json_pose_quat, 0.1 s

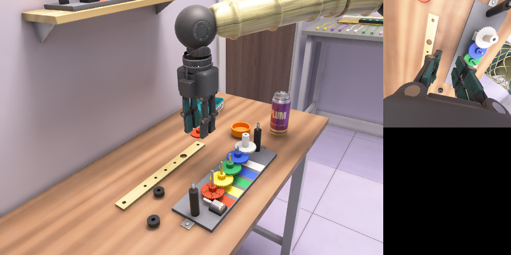R 743 32 137, 1 0 -100, -99 -15 -1, 34. Camera 294 456 488, 65 -57 -50, -69 -72 -6
{"arm": {"position": [0.743, 0.032, 0.137], "rotation": [0.005, -0.760, 0.650, -0.003], "gripper": 0.034}}

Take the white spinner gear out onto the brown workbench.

{"arm": {"position": [0.712, -0.006, 0.136], "rotation": [0.002, -0.760, 0.650, -0.001]}}
